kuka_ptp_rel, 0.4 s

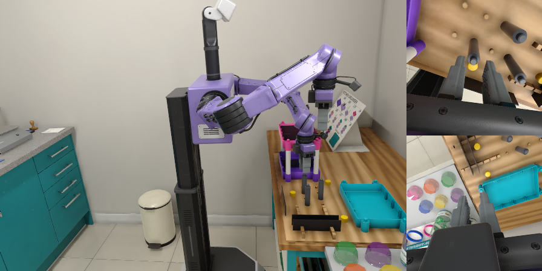R joints 124 73 80 106 -20 -140 -80, 440 -360 1217, 0 0 -100, 19 98 0, 18. L joints 86 -5 79 77 -64 -94 -55, 424 -130 950, 0 0 -100, 24 -97 0, 28. Torso joints 836. Base. Camera 232 -1342 1550, -17 93 -33, 98 15 -9

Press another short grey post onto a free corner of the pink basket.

L: PTP_REL {A1 -1.57, A2 -0.24, A3 -1.31, A4 -1.08, A5 -1.53, A6 2.19, A7 -1.44}
